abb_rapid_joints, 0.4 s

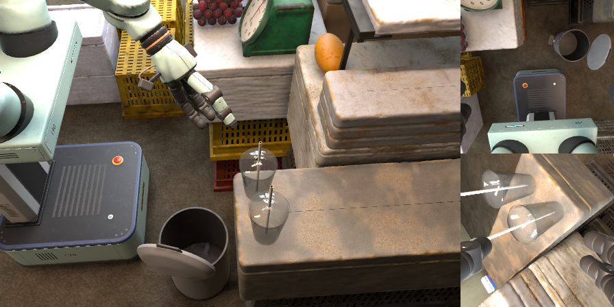R joints -40 19 -35 121 -89 43 -73, 616 -319 1024, 53 -42 -74, -41 63 -65, 102, tips 0 -63 177, 15 61 178, -15 62 178. L joints -45 33 -13 55 -57 131 74, 532 1 1267, 0 0 -100, 0 -100 0, 152, tips 0 92 177, 15 -91 178, -15 -91 178. Torso joints 462. Camera 632 -864 1649, 2 58 -81, 100 -6 -2
T_ROB_R: MoveAbsJ [-40.3,18.8,-34.9,121.2,-88.6,43.5,-72.6], vmax, fine, tool0;
T_ROB_R: g_MoveTo 102.3;
T_ROB_R: Set_thumb [0.0,-63.2,177.0];
T_ROB_R: Set_index [15.2,61.5,178.0];
T_ROB_R: Set_middle [-15.2,61.8,177.8];
T_ROB_L: MoveAbsJ [-45.0,33.2,-13.1,54.7,-57.2,130.5,74.4], vmax, fine, tool0;
T_ROB_L: g_MoveTo 152.3;
T_ROB_L: Set_thumb [0.0,92.0,176.6];
T_ROB_L: Set_index [15.2,-90.6,178.0];
T_ROB_L: Set_middle [-15.2,-90.6,178.0];
Set_torso [462.1];

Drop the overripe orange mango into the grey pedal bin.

T_ROB_R: MoveAbsJ [-25.1,23.4,-21.1,104.7,-59.3,34.7,-105.0], vmax, fine, tool0;
T_ROB_R: g_MoveTo 102.2;
T_ROB_R: Set_thumb [0.0,-62.5,176.9];
T_ROB_R: Set_index [15.2,61.4,178.4];
T_ROB_R: Set_middle [-15.2,62.1,177.8];
T_ROB_L: MoveAbsJ [-44.9,33.3,-13.1,54.6,-57.3,130.7,74.3], vmax, fine, tool0;
